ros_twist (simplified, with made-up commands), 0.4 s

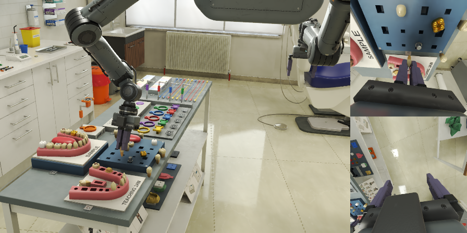R 605 -213 305, 0 0 -100, 0 -100 0, 94. L 82 441 93, -36 6 -93, -16 -99 0, 12. Base. Camera -1032 -28 690, 91 22 -37, 24 -97 3

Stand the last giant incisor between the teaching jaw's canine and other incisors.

right_twist: {linear: {x: 0.000, y: 0.000, z: 0.000}, angular: {x: 0.00, y: 0.00, z: 0.00}}
right_gripper: {position: 0.094}
left_twist: {linear: {x: -0.226, y: -0.076, z: 0.010}, angular: {x: 0.01, y: -0.01, z: -0.43}}
left_gripper: {position: 0.009}
cmd_vel: {linear: {x: 0.000, y: 0.000}, angular: {z: 0.000}}
